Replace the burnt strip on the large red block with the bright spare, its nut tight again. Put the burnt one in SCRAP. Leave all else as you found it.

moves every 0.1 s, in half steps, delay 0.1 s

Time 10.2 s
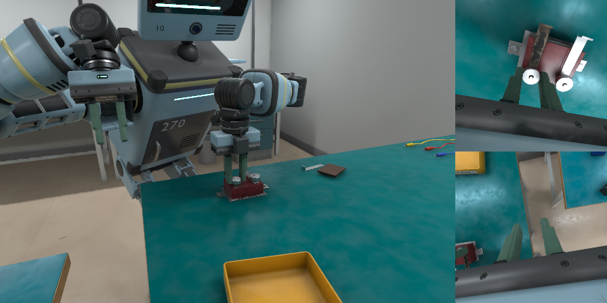C520 R446539371516591461407500462030e373528375 L502578405497600501590502544025e549530467

L499500502500390500500
L499500502501390498500
L499500502501390498500
L499500502500392500500
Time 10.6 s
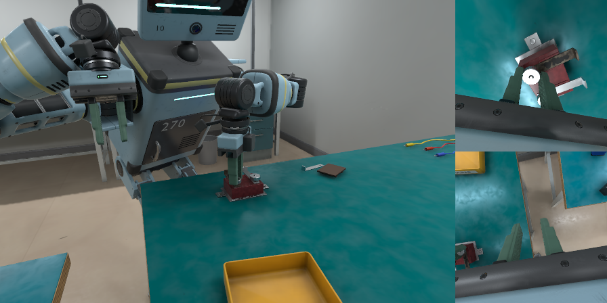C520 R446539371516591461407500462030e373528375 L502578405497600500527500596025e549530467

L499500502500390500500
L499500502502390501500
L498500499502390501500
L498500499500390500500
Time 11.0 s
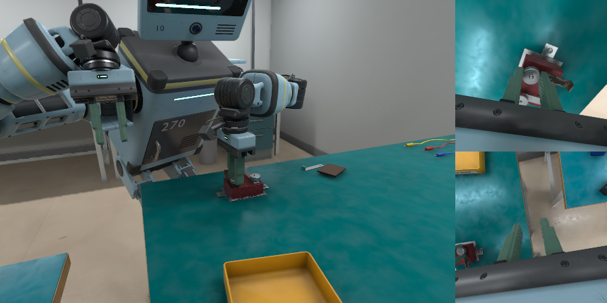C520 R446539371516591461407500462030e373528375 L502578405498600500447499585025e549531467

L500500500500390500500
L500500500500392500500
L500500500500392500500
L500500500500390500500
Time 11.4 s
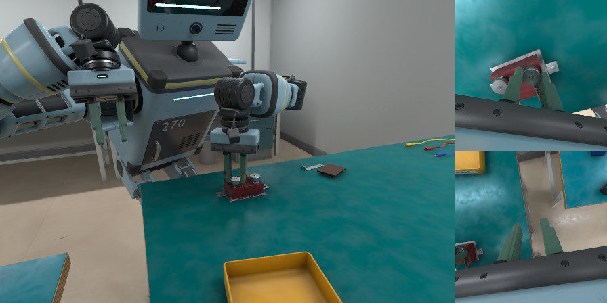C520 R446539371516591461407500462030e373528375 L502578405498600500402498519025e548532467

L500500500500390500500
L500500500500390500500
L500500500500390500500
L500500500500390500500
